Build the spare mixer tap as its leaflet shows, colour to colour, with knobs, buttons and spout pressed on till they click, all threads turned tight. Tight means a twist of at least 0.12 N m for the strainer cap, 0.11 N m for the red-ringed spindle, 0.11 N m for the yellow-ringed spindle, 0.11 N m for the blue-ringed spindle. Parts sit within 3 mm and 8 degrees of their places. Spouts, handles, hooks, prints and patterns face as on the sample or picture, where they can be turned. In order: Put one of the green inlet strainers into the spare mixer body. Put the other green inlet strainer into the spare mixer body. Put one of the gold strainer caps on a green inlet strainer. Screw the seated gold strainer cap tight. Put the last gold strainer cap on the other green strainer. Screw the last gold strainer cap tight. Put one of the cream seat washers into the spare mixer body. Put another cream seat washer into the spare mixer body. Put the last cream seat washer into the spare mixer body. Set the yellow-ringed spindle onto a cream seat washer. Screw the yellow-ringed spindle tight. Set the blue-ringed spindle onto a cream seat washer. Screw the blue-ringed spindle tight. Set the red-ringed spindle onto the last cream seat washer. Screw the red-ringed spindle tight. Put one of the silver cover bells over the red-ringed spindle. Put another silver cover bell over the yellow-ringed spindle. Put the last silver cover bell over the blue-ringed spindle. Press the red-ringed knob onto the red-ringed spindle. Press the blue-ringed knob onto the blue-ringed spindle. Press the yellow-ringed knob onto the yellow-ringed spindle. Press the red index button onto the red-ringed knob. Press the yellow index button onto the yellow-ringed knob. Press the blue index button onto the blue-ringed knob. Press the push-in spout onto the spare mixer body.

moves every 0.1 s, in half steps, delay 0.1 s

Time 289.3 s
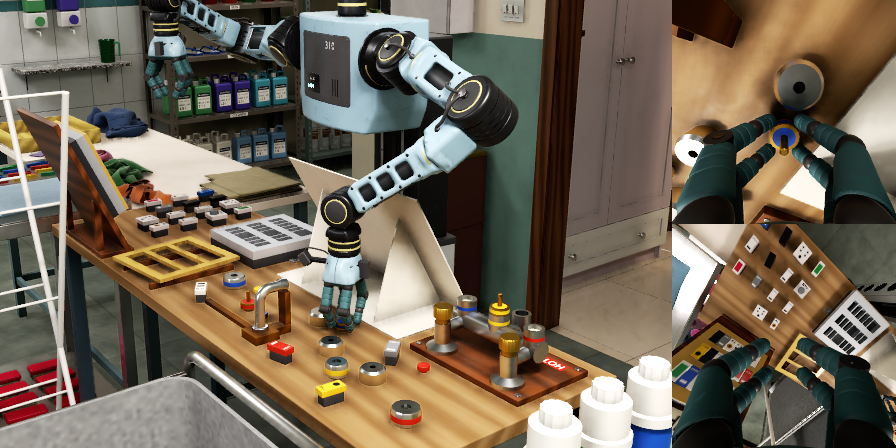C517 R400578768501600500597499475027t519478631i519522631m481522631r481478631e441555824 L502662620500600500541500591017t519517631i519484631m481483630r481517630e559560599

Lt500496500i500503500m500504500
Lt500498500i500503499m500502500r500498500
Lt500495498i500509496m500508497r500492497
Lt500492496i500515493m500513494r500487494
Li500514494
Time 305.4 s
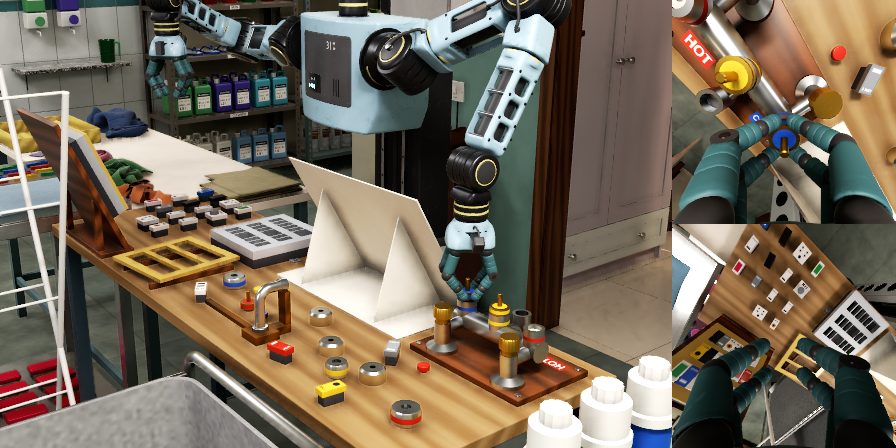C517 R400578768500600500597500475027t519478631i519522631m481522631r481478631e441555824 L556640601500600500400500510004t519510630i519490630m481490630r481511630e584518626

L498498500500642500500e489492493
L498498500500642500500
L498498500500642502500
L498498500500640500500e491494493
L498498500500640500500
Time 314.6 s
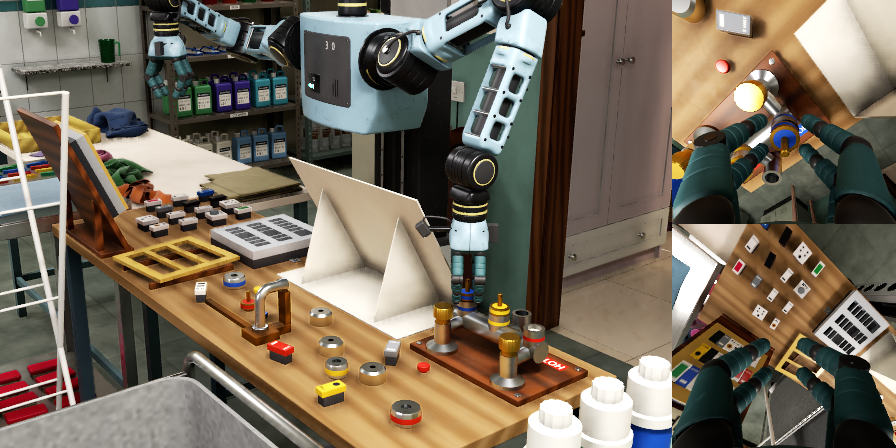C517 R400578768501600500597499475027t519478631i519522631m481522631r481478631e441555824 L556640601500600500500500600034t519525631i519475631m481475631r481525631e580516623

L500500502500358500500e513508510
L500500500500358500500
L500500500500360500500
L502500500500360500500e513508510
L500500500500360500500
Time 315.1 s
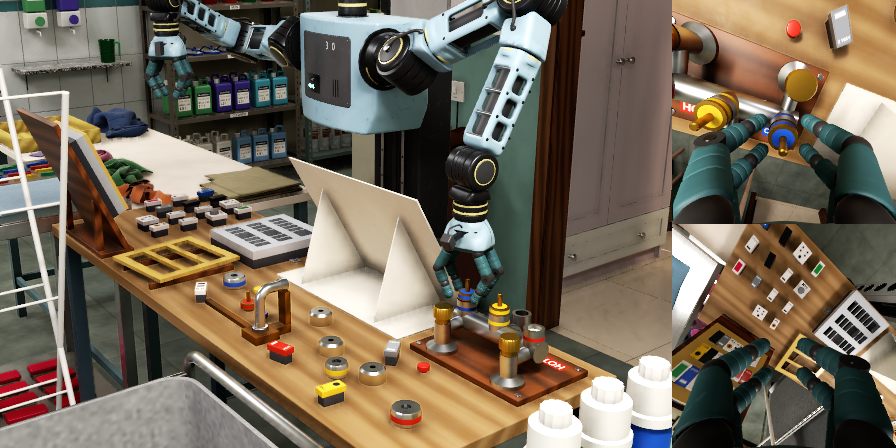C517 R400578768501600500597499475027t519478631i519522631m481522631r481478631e441555824 L556640601500600500413500549034t519525631i519475631m481475631r481525631e582517625

L500498502500358500500
L500498502500358500500e516510512
L500500502500358500500
L500500500500358500500
L502500500500358500500e514512512
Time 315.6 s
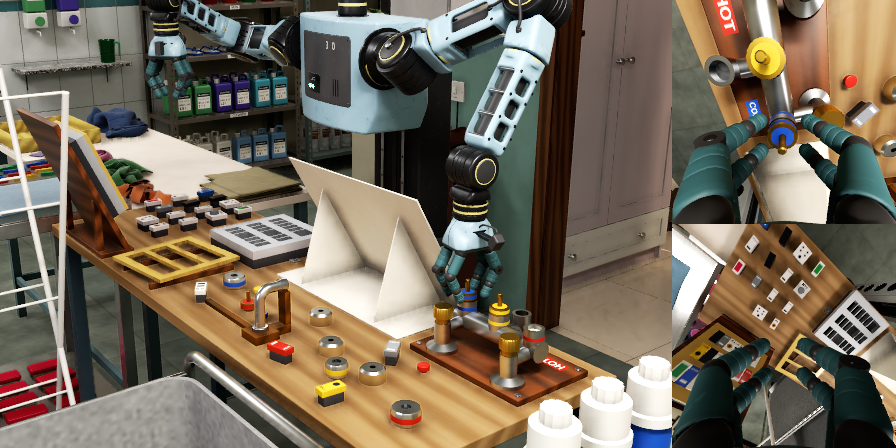C517 R400578768500600500597499475027t519478631i519522631m481522631r481478631e441555824 L556639601500600500409500458034t519525631i519475631m481475631r481525631e585519628

L502498500500360500500
L500500500500360500500
L500500502500360500500e514512512
L500500500502358500500
L500498500502358500500
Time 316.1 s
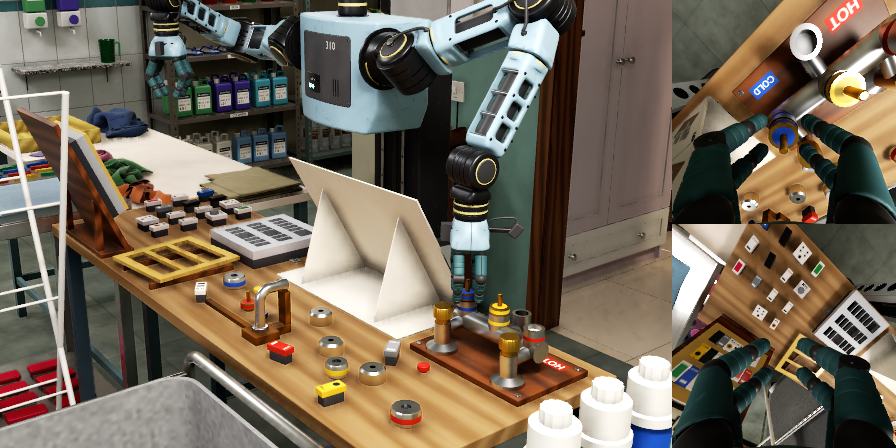C517 R400578768500600500597499475027t519478631i519522631m481522631r481478631e441555824 L556640601500600500503500400034t519525631i519475631m481475631r481525631e588521630

L502500500502358500500e514514512
L500500502500358500500t500496500i500504500m500504500r500496500
L500500502500358500500t500496499i500507499m500506499r500493499
L500498502500360500500t500496500i500504500m500504500r500496500e514516516
L502500500500360500500t500494499i500509498m500508498r500492498
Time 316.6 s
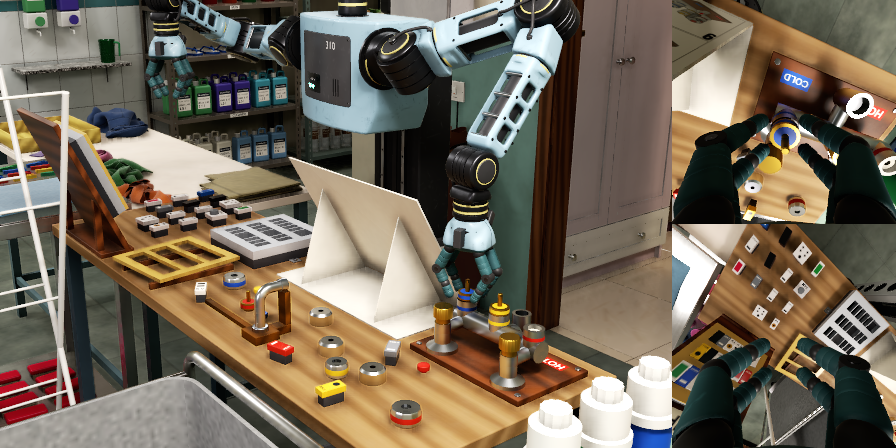C517 R400578768500600500597500475027t519478631i519522631m481522631r481478631e441555824 L556640601500600500589500454029t519523631i519477631m481477631r481523631e591524633

L502500500500366500500t500497500i500504500m500503500r500497500
L502500500500404500500t500494500i500505500m500505500r500495500
Lt500496499i500507498m500507499r500493498
Lt500497501i500503501m500502501r500498501
Lt500496501i500503501m500503501r500500501
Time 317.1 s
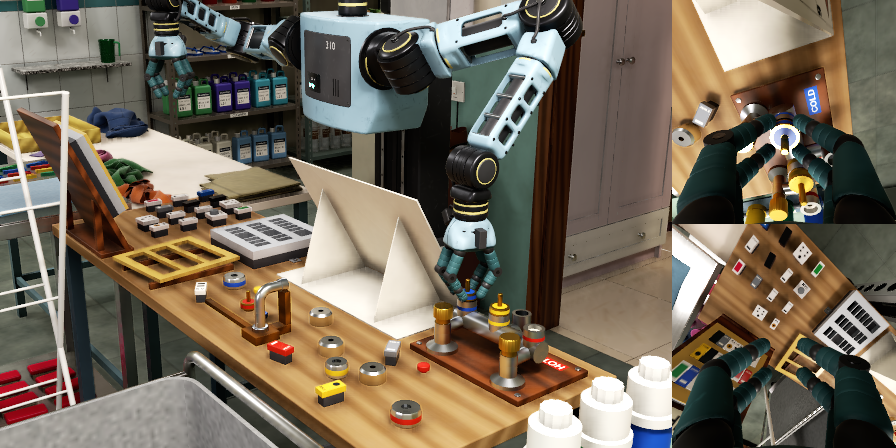C517 R400578768500600500597500475027t519478631i519522631m481522631r481478631e441555824 L556639601500600500595500533016t519517631i519484631m481483630r481517630e593527635

Li500498501m500502501r500503501
Lt500501500m500504500
Lt500495498i500507497m500505498r500493498
Lt500489495i500517493m500513494r500484494
Lt500490496i500515494m500512495
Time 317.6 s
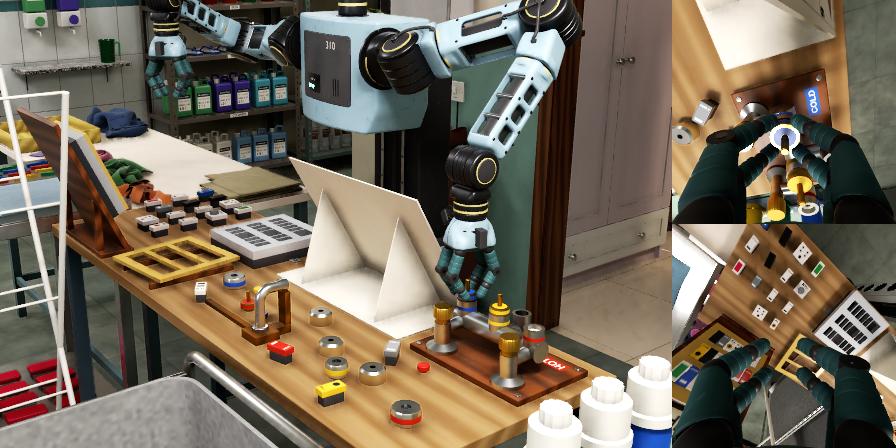C517 R400578768500600500597500475027t519478631i519522631m481522631r481478631e441555824 L556639601500600500594500535012t519514631i519486631m481487631r481516631e593526635

L500500500500508500500t500490496i500514494m500513494r500486494
L500498500500546500500t500490496i500514494m500514494r500486494e498498498
L500498500500592500500i500515494
L500498500500626500500r500486494e491488491
L500498500500638500500t499489495i500518491m500516492r500483492
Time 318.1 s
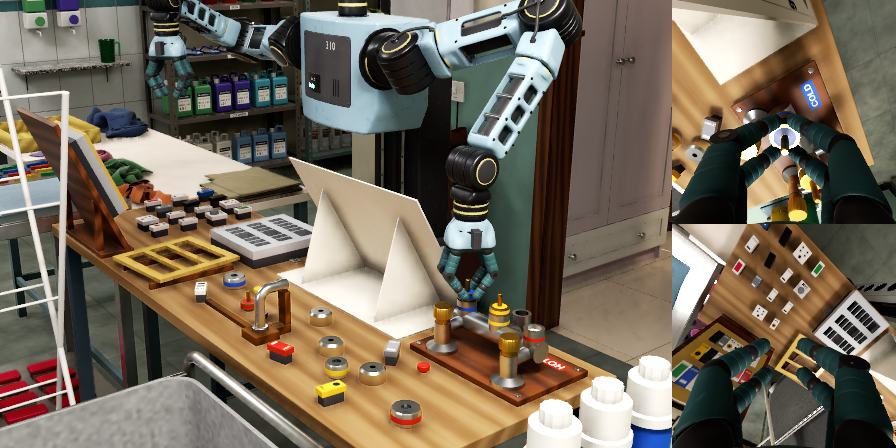C517 R400578768500600500597500475027t519478631i519522631m481522631r481478631e441555824 L556640601500600500600500503004t519510630i519490630m481490630r481512630e593526635

L500498500500640500500t499487494i500520490m500518491r500480491
L500500500500640500500t499486493i500522488m500520489r500478489e488486487
L500498500500642500500t499486493
L500498500500642500500i500522488
L500498500500642500500
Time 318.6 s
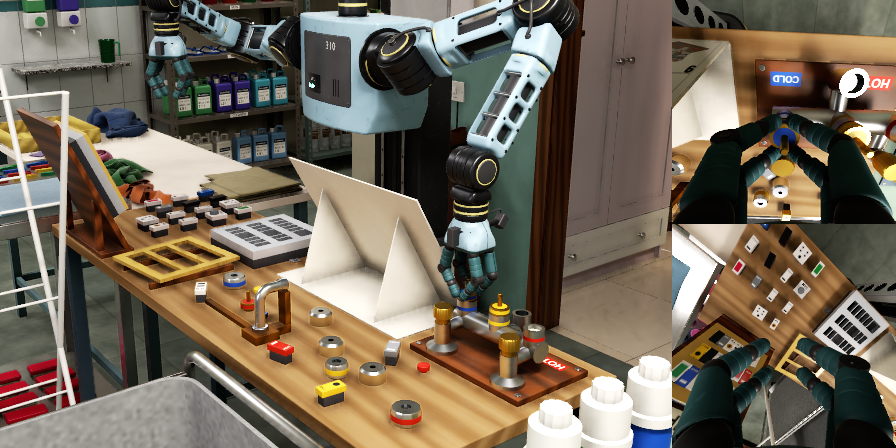C517 R400578768500600500597500475027t519478631i519522631m481522631r481478631e441555824 L556640601500600500553500415003t519510630i519490630m481491629r481510630e590523632

L500498500498642500500e489488489
L498498500498642500500
L498498500498642500500e491492493
L498498500500642500500
L498498500500642500500
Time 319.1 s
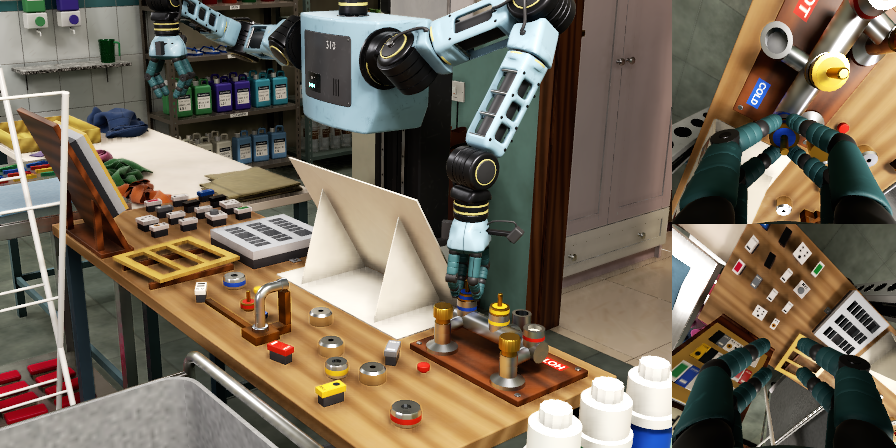C517 R400578768500600500597500475027t519478631i519522631m481522631r481478631e441555824 L556640602500600500461500408003t519509630i519490630m481491629r481510630e587520629

L498498500500642500500e489490491
L498498500500640500500
L498498500500640502500
L498498500500642502500
L498498500500642502500e489492493
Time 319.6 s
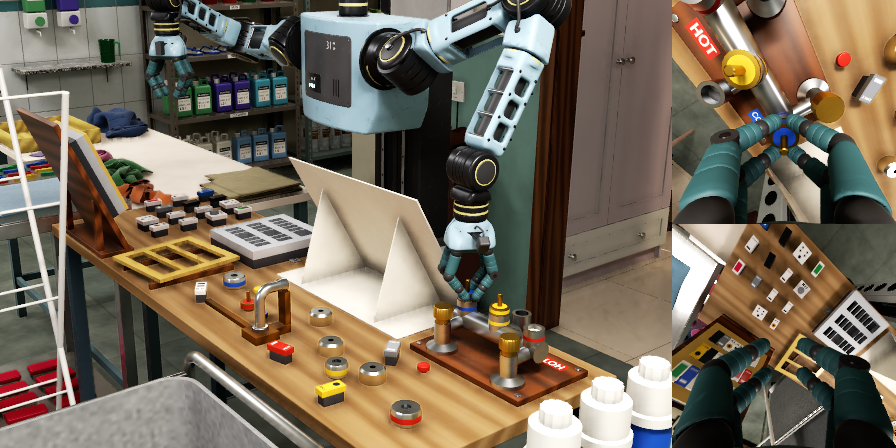C517 R400578768500600500597500475027t519478631i519522631m481522631r481478631e441555824 L556640601500600500400500499003t519509629i519490630m481491629r481510630e584518626

L498498500498642500500
L498498500498642500500
L498498500500642500500e491494491
L498498500500642500500
L498498500500642500500
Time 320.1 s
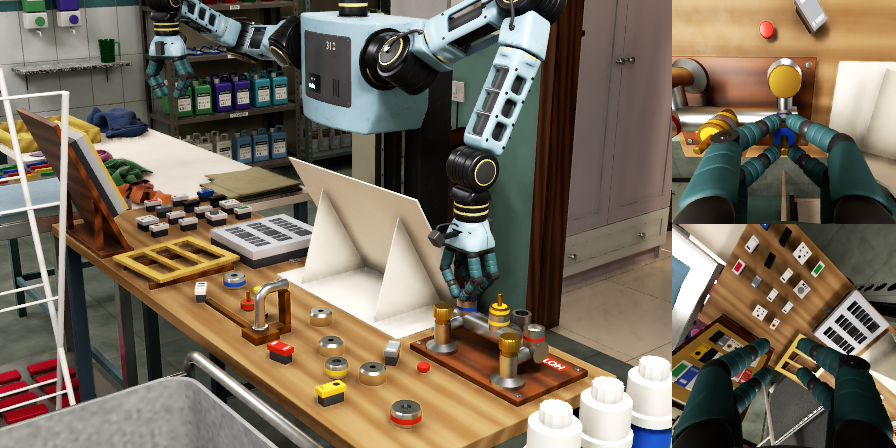C517 R400578768500600500597500475027t519478631i519522631m481522631r481478631e441555824 L556640601500600500450500587003t519509629i519490630m481491629r481510630e581516624

L498498500500642502500e489494493
L498498500500634500500
L498498500500594500500
L498498502500548500500
hold
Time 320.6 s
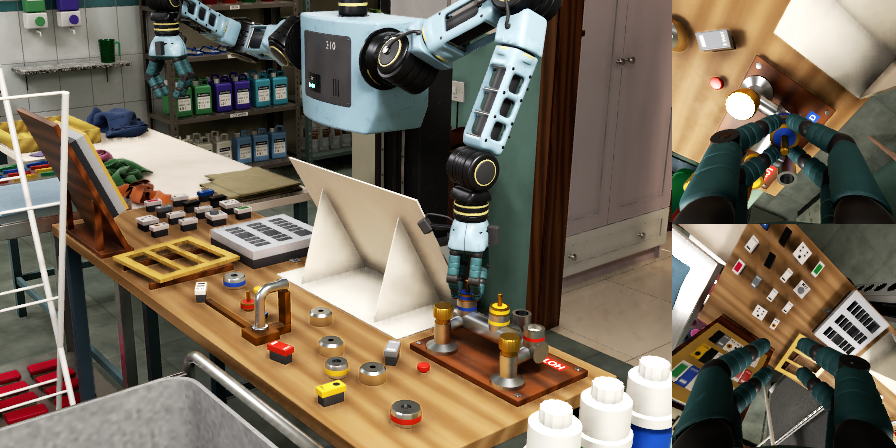C517 R400578768500600500597500475027t519478631i519522631m481522631r481478631e441555824 L556640601500600500536500593003t519509629i519490630m481491629r481510630e579515622

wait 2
L498498502500500500500t499487494m500519490
Lt499493497i500514493m500512494r500487494
Lt499506500i500498499m500496499r500502499
Lt499515501i500486501m500485501r500513501
Lt499516501i500484501m500483502r500514501
Lt499515501i500484501m500483502r500515501
